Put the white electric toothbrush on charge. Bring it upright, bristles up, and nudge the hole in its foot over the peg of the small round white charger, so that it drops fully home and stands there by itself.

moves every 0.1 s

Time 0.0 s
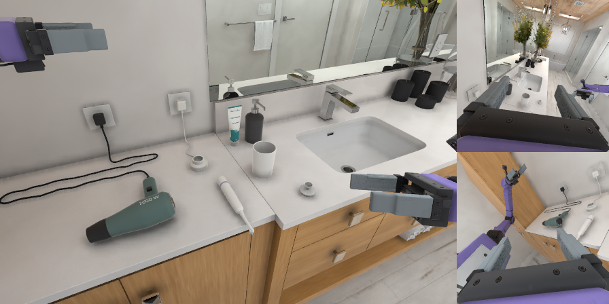C535 R550574326402507516517542589094e609539239 L440522363581507558558496419094e373581280

hold
L502501501500500501500
L507506504501500505500
L518516510502501512500
L530529517503501522500
L542544524504503532500
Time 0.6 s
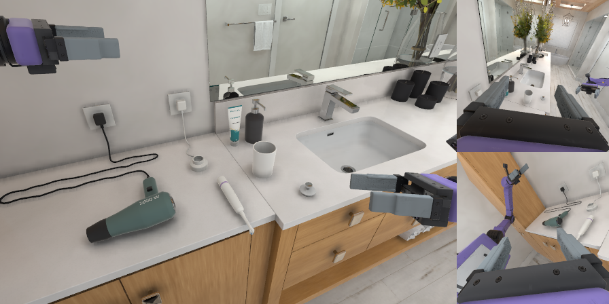C535 R550574326402507516518542589094e609539240 L445527366581515557557504418094e374578282

L551559529505505541500
L556573531507508549500
L558585530509511555500
L556594527510516561500e540465542
L552599523510520564500e549468545
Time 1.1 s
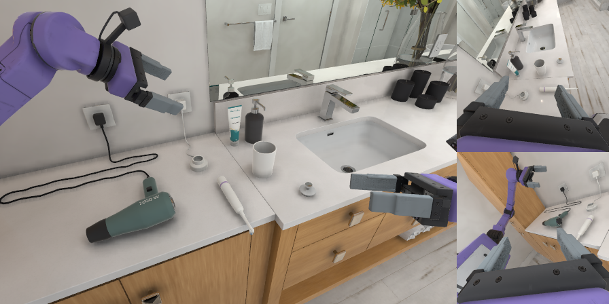C535 R550574326402507516518542589094e609539239 L467557379560561552529544415094e384563296

L547600517510524566500e558472546
L542597512510527565500e563477543
L537590507510529563500e567485540
L534580502509530560500e569491535
L531570498508529555500e568497529
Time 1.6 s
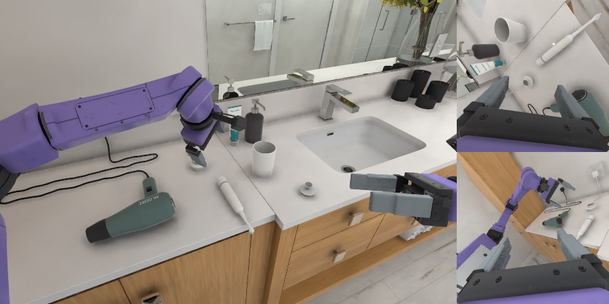C535 R549574326402507516518542589094e609539239 L484597384506587549450545426094e409554314

L530558495508528549500e563502523
L527548493507525542500e556507518
L524537493506522534500e548508513
L519528493504517525500e537506508
L514518494503512517500e525506505
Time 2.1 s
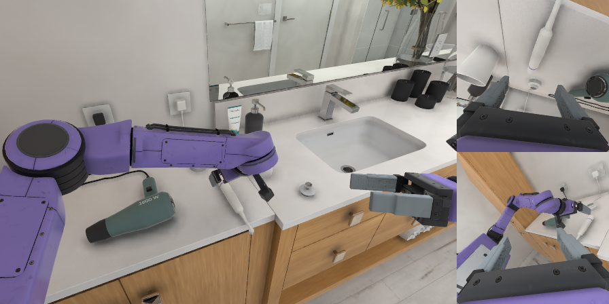C535 R549574326402507516517542589094e609539239 L495617382475576559412507454094e432556322

Le514502502
L503504498
hold
L500500500500500500500
L500500500
hold
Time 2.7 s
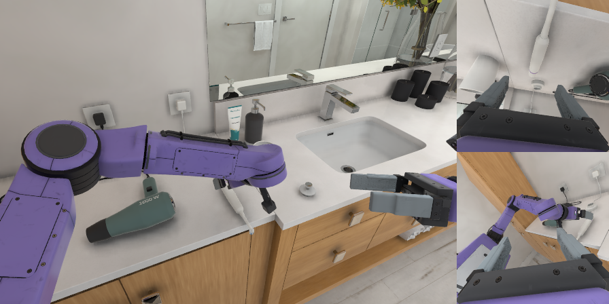C535 R550574326402507516517542589094e609539239 L497619382472573562409500459094e436557322

L500501501500500500477
L498505504
L495511509
L493519514
L492525516
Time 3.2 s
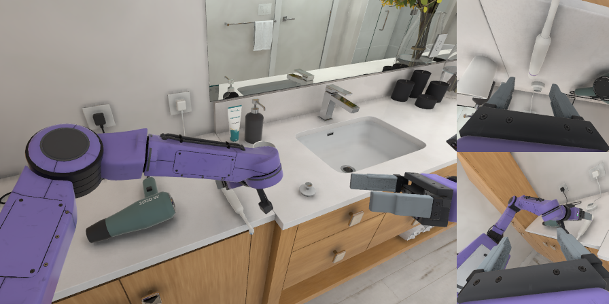C535 R550574326402507516518542589094e609539239 L496623385472573562409500459071e435559323

L493530515
L494532512
L496530508
L498526504
L499519502
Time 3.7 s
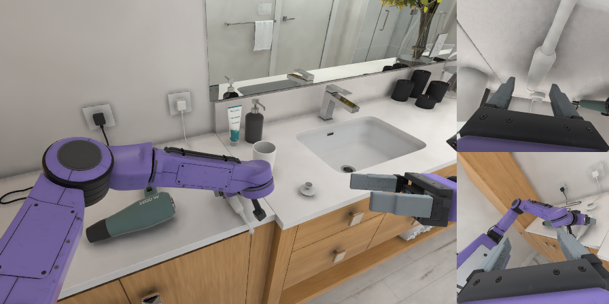C535 R550574326402507516518542589094e609539239 L494635389472573562409500459071e436565325

L499514500e500510502
hold
L500503500
hold
hold
hold
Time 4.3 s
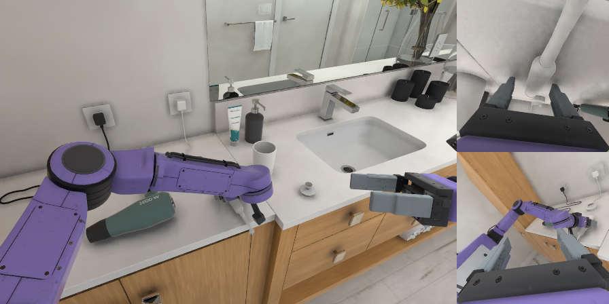C535 R550574326402507516517542589094e609539239 L494638389472573562409500459071e436568325

L500500500500500500460
L500500500500500500460
L500500500500500500460
L500500500500500500469
hold
hold
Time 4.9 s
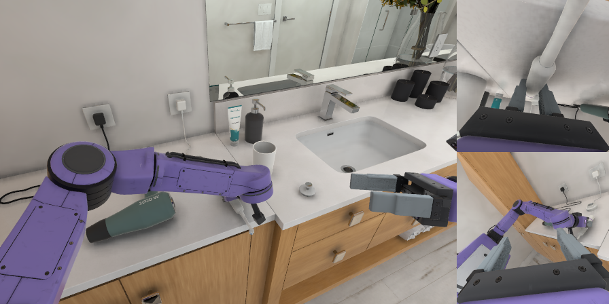C535 R550574326402507516517542589094e609539239 L494638389472573562409500459028e436568325

L499490500
L499481501501498498500
L498474502502495494500
L498475502504492489500
L497476503505489486500
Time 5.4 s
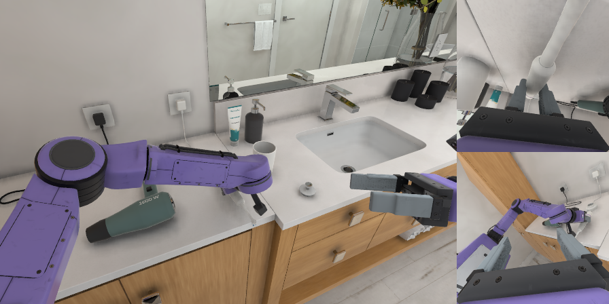C535 R550574326402507516517542589094e609539239 L493630390474574563412508454028e434565325

L497478505506487483500
L496478507506485482500
L496478507506485482500
L494479507506485482500
L494480508506486482500
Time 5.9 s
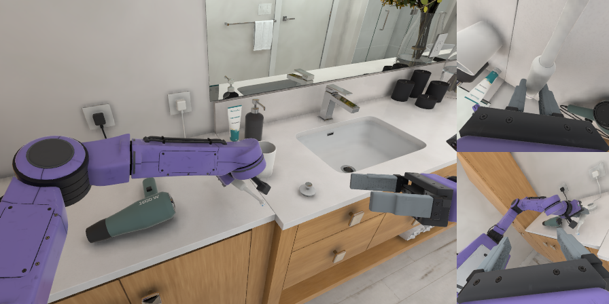C535 R550574326402507516517542589094e609539239 L491621392480574564429534439028e428564323

L493482509505486481500
L492483511505486481500
L492484511505486481500e484508498
L491485512505486482500
L491487512504486482500
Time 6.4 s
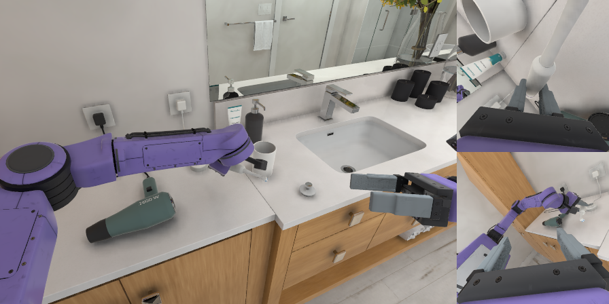C535 R550574326402507516517542589094e609539239 L488615397486574566455555430028e422566322

L490488512504486481500
L490489513503486481500
L490489513503486481500
L490490513503485481500
L490491513502485481500
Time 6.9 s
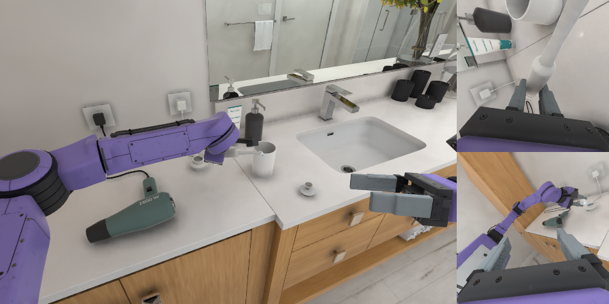C535 R550574326402507516517542589094e609539239 L484610402492573568487567427028e417569321

L490492513502486481500
L489493514502486481500
L489494514502486481500
L489495514502486480500
L489496514501486480500
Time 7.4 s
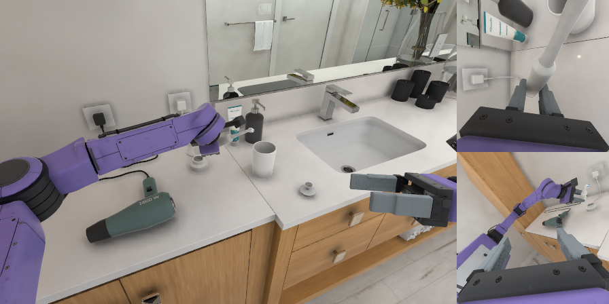C535 R550574326402507516517542589094e609539239 L479608408499573569522567429028e413572320

L489497514501486480500
L489498514500486481500
L489499514500486481500
L490500513500486481500
L491500512500486480500
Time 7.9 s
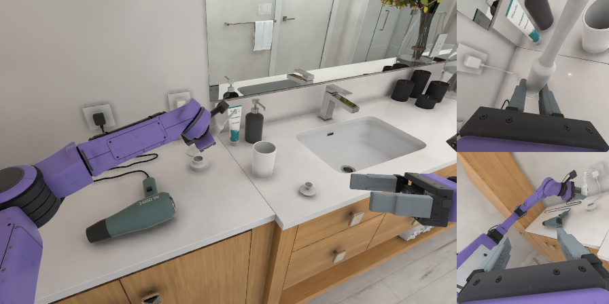C535 R550574326402507516518542589094e609539239 L475608414505572569554557438028e411576319

L490501512500487480500
L490502512499487480500e495513499
L491503512499487480500
L492505511498486481500
L492505510498486481500
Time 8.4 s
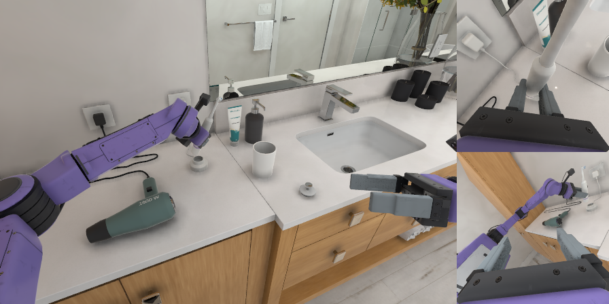C535 R550575326402507516518542589094e609539239 L471609419512570570579537450028e409580319

L492506510498486481500
L493506509498487480500
L493507508497487480500
L494507507497488482500
L496507505497490485500
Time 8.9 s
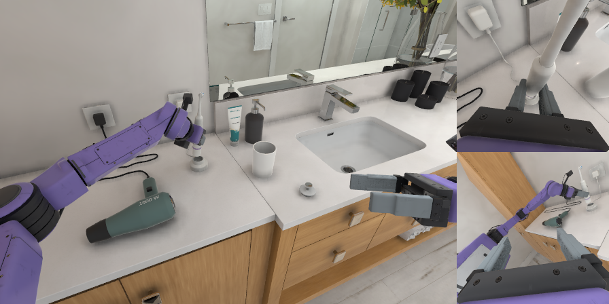C535 R550575326402507516518542589094e609539239 L468612423518569570593511466028e408584318

L497507505498492488500
L497507504499494491500
L498505502499496494500
hold
L500500500
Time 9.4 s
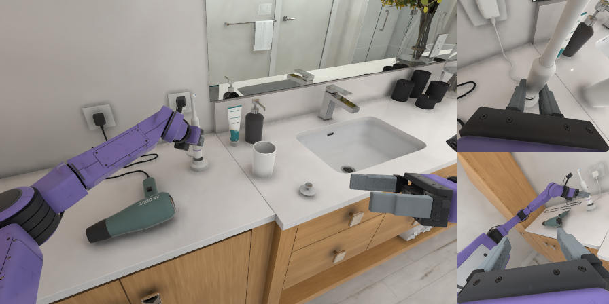C535 R550575326402507516517542589094e609539239 L467615424520568570596500473028e407586318

hold
hold
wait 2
L500503500
L500507500
L500510500
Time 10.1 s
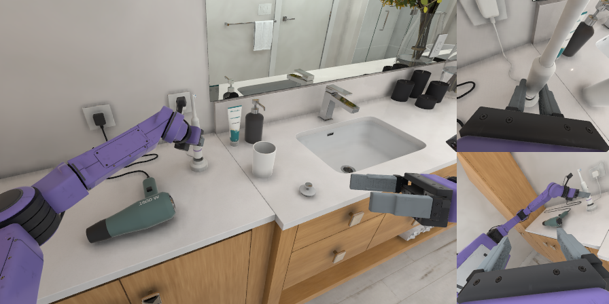C535 R550575326402507516517542589094e609539239 L467616424520568570596500473028e407586318

L500510499
L499510499
L499509499
L500508500
L500507500
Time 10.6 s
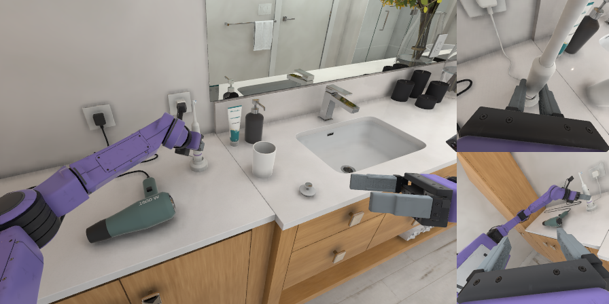C535 R550575326402507516517542589094e609539239 L467620424520568570596500473028e407588317

L501506500
L500504499
L500502499
hold
hold
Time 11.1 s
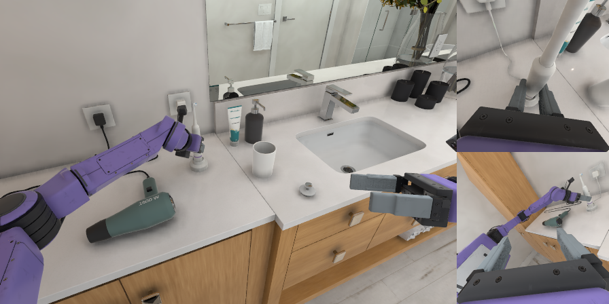C535 R550574326402507516517542589094e609539240 L467622424520568571596500473028e407588317

hold
L500501500500500500540
L500501500500500500540
L500501500500500500532
L500500500
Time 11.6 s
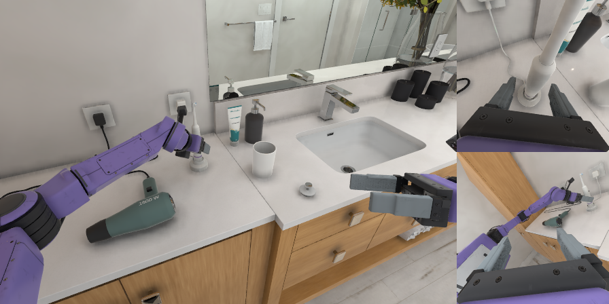C535 R550575326402507516517542589094e609539239 L467622424520568571596500473075e407589317

hold
hold
L499498495
L496496487
L491492476
L486488466
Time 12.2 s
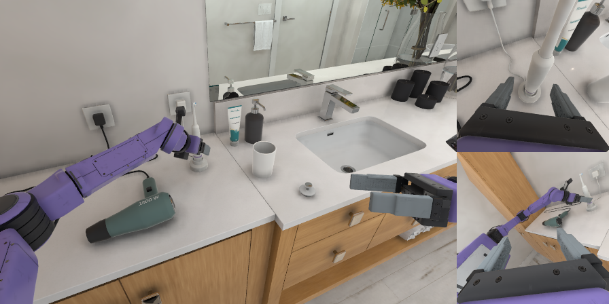C535 R550575326402507516517542589094e609539239 L466621420520568571596500473075e403588315

L481483458
L476479453e460492470
L474478453
L475478457
L478481465
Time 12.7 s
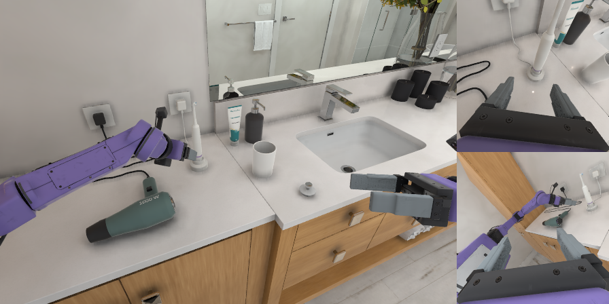C535 R550574326402507516517542589094e609539239 L457613402520568571596500473075e388584303

L482483473
L487488482
L493493490
hold
hold
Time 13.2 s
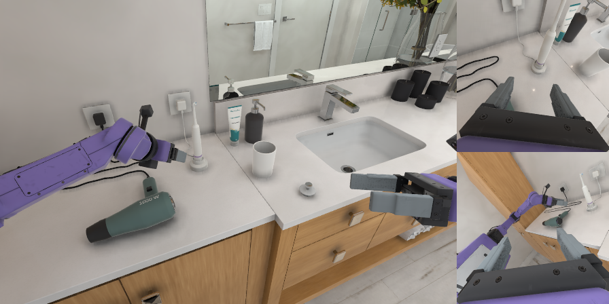C535 R550574326402507516517542589094e609539240 L452608395520568571596500473075e383582297

hold
hold
hold
hold
hold
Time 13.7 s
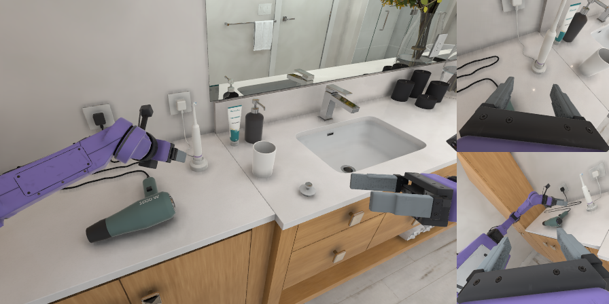C535 R550574326402507516517542589094e609539239 L452608395520568571596500473075e383582297

hold
hold
hold
hold
hold
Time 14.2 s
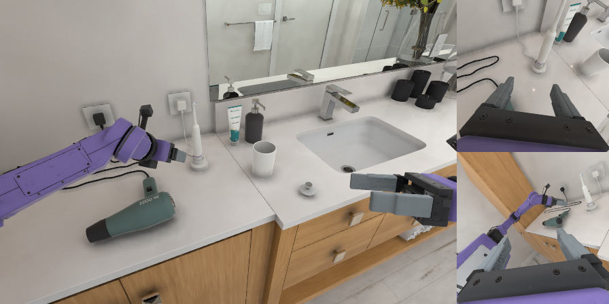C535 R550574326402507516517542589094e609539239 L452608395520568571596500473075e383582297

done
